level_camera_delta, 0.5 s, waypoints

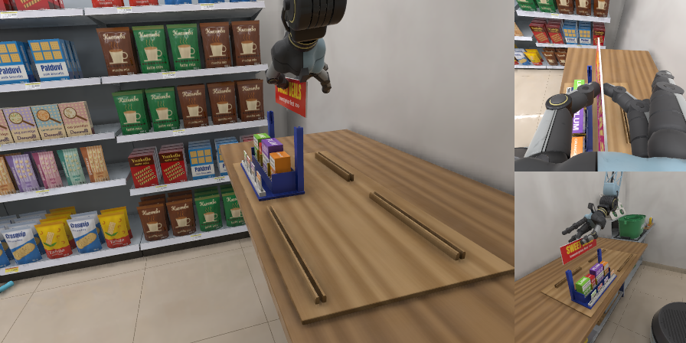R 78 56 783, -8 51 85, 99 -5 13, 0, tips 0 -11 176, 30 102 174, 0 11 178, -30 95 176. Camera 1126, -3 36 93, 100 7 0

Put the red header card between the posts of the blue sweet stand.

R482506498501499501501t500512495i500506496m500481491r500499500
